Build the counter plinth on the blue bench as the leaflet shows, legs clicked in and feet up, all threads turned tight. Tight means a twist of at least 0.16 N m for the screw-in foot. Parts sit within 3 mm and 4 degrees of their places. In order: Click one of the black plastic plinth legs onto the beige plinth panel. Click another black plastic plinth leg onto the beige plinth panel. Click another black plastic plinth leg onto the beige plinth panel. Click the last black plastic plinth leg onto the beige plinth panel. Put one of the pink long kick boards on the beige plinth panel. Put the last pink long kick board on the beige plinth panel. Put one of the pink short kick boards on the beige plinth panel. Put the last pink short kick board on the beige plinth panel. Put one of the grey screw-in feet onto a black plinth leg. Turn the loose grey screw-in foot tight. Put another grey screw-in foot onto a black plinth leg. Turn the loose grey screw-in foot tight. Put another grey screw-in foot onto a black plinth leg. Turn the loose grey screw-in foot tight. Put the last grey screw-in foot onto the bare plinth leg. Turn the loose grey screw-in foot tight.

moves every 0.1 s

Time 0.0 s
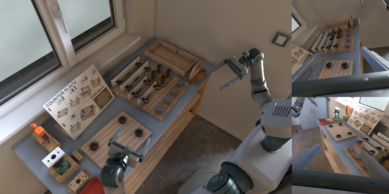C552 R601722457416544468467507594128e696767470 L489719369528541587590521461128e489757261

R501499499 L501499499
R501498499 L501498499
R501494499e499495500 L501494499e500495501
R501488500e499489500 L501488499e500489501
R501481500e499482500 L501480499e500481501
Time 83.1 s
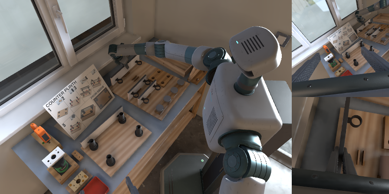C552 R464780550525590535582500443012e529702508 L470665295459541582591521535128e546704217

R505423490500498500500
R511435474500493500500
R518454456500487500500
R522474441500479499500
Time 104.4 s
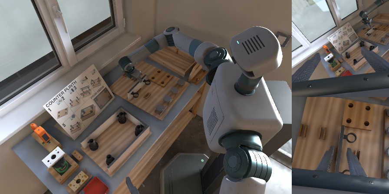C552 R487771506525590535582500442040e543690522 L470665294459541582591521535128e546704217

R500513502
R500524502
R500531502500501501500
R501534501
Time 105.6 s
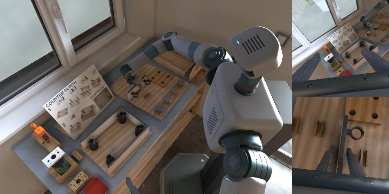C552 R487788506525590535581500442040e542696519 L470665294459541582591521535128e546704217

hold
hold
R500499500
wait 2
R500492500
R500482500
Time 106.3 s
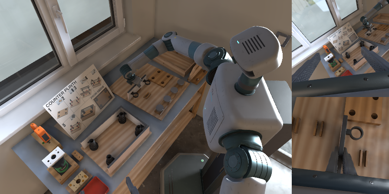C552 R488788506525590535581500442012e542696518 L470665294459541582591521535128e546704217

R500465500
R500448500
R499432497
R497424490500498500500
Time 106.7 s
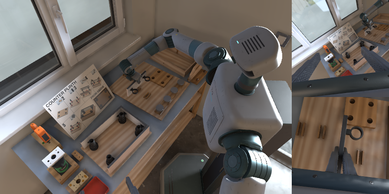C552 R487775506524590535581501442012e543691521 L470665295459541582591521535128e546704217

R488435470500494499500
R478454448500489499500e464496483
R470475429500482499500
R464488419499476500500
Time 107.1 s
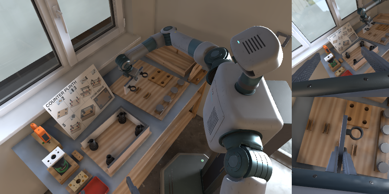C552 R482758494521590537586500450012e536687519 L470665295459541582591521535128e546704217

R462495416499472500500e441505459
R462497415499470500500e439496456
R462498415499469501500e439490453
R463498415498469501500e443493449
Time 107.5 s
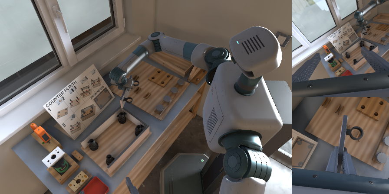C552 R469757468509591541598500479012e517688505 L470665294459541582591521535128e546704217

R462499415498469500500e446494445
R462498415498469500500e448489442
R462498414499469500500e451489439
R462498414499469501500e456492437
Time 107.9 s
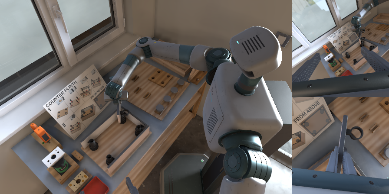C552 R459757445497591541600499508012e501685488 L470665294459541582591521535128e546704217

R463499414498469500500e461495436
R463499413498469500500
R463499413498469500500
R462498413498469500500
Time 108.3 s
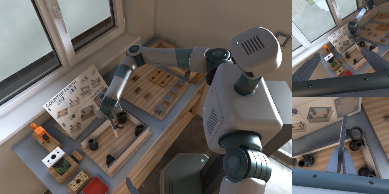C552 R445757414483592536590499544012e489684468 L470665294459541582591521535128e546704217

R463498413498470500500
R464499414498471500500
R465500417499476501500
R468502423499481501500
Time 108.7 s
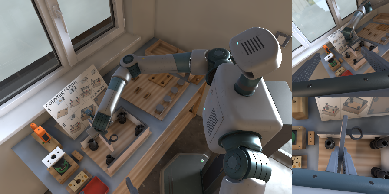C552 R433758387474592529572499569012e482683446 L470665294459541582591521535128e546704217

R475505438499488501500
R482507456
R490506475
hold
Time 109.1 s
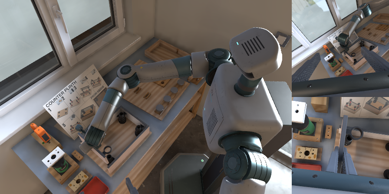C552 R426760370471592526565499576012e481684430 L470666294459541582591521535128e546704217

hold
hold
hold
hold
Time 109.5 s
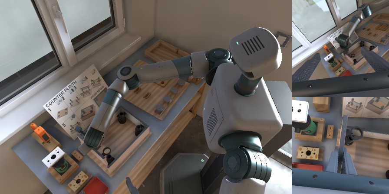C552 R426760369471592525565500576012e481684429 L470665294459541582591521535128e546704217

R501501501
R501503502
R501508502500500501500
R501511502
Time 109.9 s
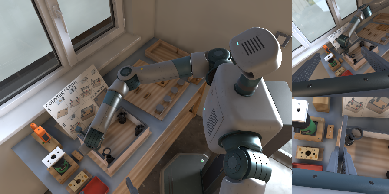C552 R426762369471592525565500576012e481685429 L470665294459541582591521535128e546704217

R500511502
R499508503
R499504503501500501500
R500503502501500502500
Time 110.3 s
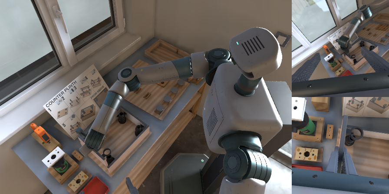C552 R425765370470592525565500576012e482687429 L470665294459541582591521535128e546704217

R501504501502500503500
R502506500502500503500
R503512499502500503500
R503519500e503509491
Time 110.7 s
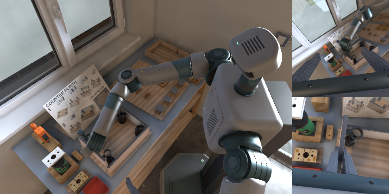C552 R425768370467590527565500576012e482688427 L470665294459541582591521535128e546704217

R503525500
R502527500
R502525500
R502522500
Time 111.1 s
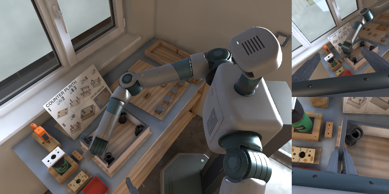C552 R425776369467590528565500576012e483692425 L470665294459541582591521535128e546704217

R501521501
R502522501
R501520501
R502516501
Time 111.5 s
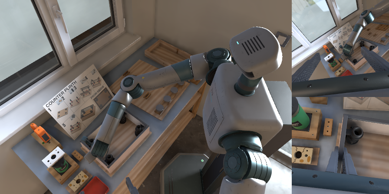C552 R426783369467590528565500576012e485696424 L470665294459541582591521535128e546704217

R501511501
R501507500
hold
hold
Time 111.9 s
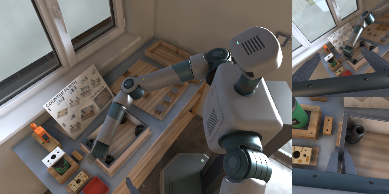C552 R425786369467590527565501576012e486698423 L470665294459541582591521535128e546704217

hold
R501500501500500500528
hold
hold
hold
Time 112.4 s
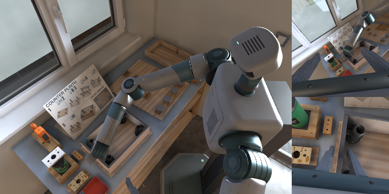C552 R425786369467590527565500576040e486698422 L470665294459541582591521535128e546704217

R501498501
R501490501
R502479502500500500538
R502460503
R506447507
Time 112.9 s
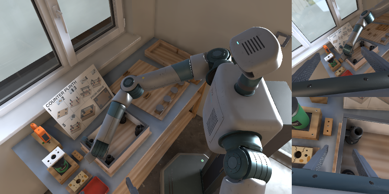C552 R426781369467590528565500576078e485695424 L470665294459541582591521535128e546704217

R518450523499498499500
R532462543499496499500
R545479560498493497500e504486581
R552490568498491496500
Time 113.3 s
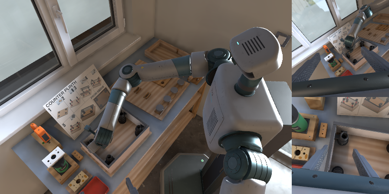C552 R433768379466591525562501579078e483688441 L470665294459541582591521535128e546704217

R555497571497488495500
R557500570497487494500
R558500570497486494500
R559501569498486493500e537490583
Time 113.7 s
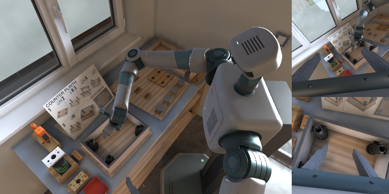C552 R447767397467593519552501585078e490686469 L470665294459541582591521535128e546704217

R559501570498486493500e543488581
R559501569498486493500e549487579
R560500569498486493500e555485577
R561501568498486493500e561484574
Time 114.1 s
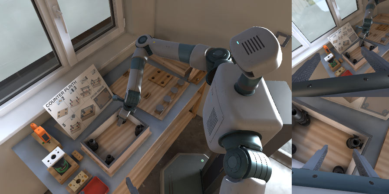C552 R467767421471595511537500593078e505683494 L470665294459541582591521535128e546704217

R562500567498486493500e567482570
R563501566498486493500e573481566
R563500566499486493500e578480561
R564500565499486493500e583479555
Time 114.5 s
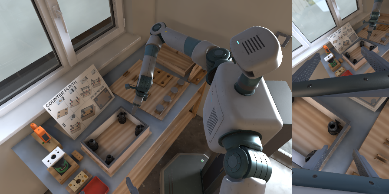C552 R486768442477597505522500598078e526677516 L470665294459541582591521535128e546704217

R564500564499486493500e587478548
R565500563499486493500e593478542
R566500562499486493500e596476535
R567500561500486494500
